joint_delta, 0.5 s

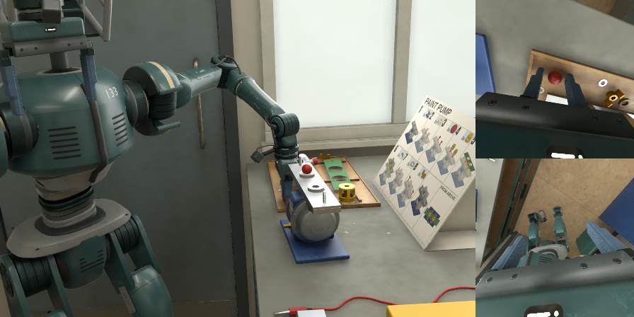R joints 155 37 -112 103 -37 100 -119, 320 -148 425, 0 0 -100, 0 -100 0, 110. L joints 75 109 -100 120 -98 67 -119, 242 491 25, 0 0 -100, -76 65 0, 39. Torso joints 410. Base. Camera 1057 -465 558, -69 65 -31, 70 71 -6

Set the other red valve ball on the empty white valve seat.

L500500500500500499500480 B500500500
